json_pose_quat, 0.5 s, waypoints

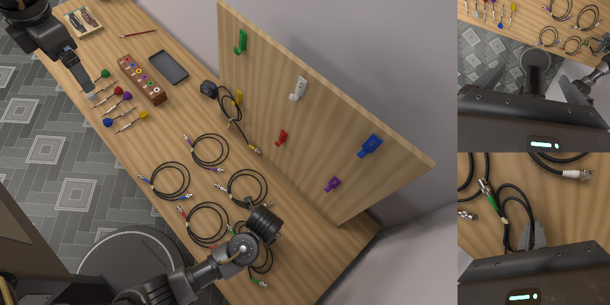R 483 -345 27, 6 -1 -100, 99 -16 6, 6. L 371 111 515, 0 0 -100, 0 -100 0, 110. Base. Camera 295 -382 941, 33 30 -90, 68 -73 1
{"right": {"position": [0.483, -0.345, 0.027], "rotation": [0.024, 0.762, 0.647, 0.019], "gripper": 0.006}, "left": {"position": [0.371, 0.111, 0.515], "rotation": [0.000, -1.000, 0.000, 0.000], "gripper": 0.110}, "base": [0.000, 0.000, 0.000]}

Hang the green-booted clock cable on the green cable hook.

{"right": {"position": [0.497, -0.329, 0.181], "rotation": [0.224, 0.762, 0.582, 0.172]}, "left": {"position": [0.371, 0.111, 0.516]}}
